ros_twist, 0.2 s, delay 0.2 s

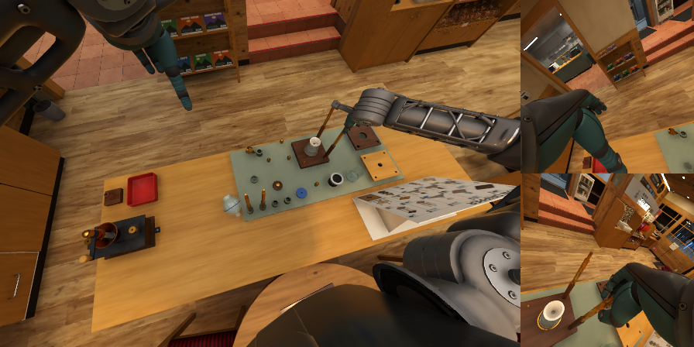R 392 -513 271, -1 0 -100, 42 -91 0, 20, tips 15 29 124, 24 64 125, 6 64 126, -10 40 65. L 531 -39 563, 0 0 -100, -100 0 0, 96, tips 15 12 123, 21 -106 124, 4 -106 125, -13 -107 122. Head -31 67. Camera 210 -30 794, 33 -20 -92, -52 -86 0

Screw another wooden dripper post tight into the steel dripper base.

right_twist: {linear: {x: -0.006, y: -0.003, z: -0.003}, angular: {x: 0.00, y: 0.02, z: 1.67}}
right_gripper: {position: 0.021}
right_thumb: {thumb_x: 0.000, thumb_y: 0.000, thumb_z: 0.000}
right_index: {index_x: 0.000, index_y: 0.000, index_z: 0.000}
right_middle: {middle_x: 0.000, middle_y: 0.000, middle_z: 0.000}
right_ring: {ring_x: 0.000, ring_y: 0.000, ring_z: 0.000}
left_twist: {linear: {x: 0.000, y: 0.000, z: 0.000}, angular: {x: 0.00, y: 0.00, z: 0.00}}
left_gripper: {position: 0.096}
left_thumb: {thumb_x: 0.000, thumb_y: 0.000, thumb_z: 0.000}
left_index: {index_x: 0.000, index_y: 0.000, index_z: 0.000}
left_middle: {middle_x: 0.000, middle_y: 0.000, middle_z: 0.000}
left_ring: {ring_x: 0.000, ring_y: 0.000, ring_z: 0.000}
head: {pan: 0.00, tilt: 0.00}
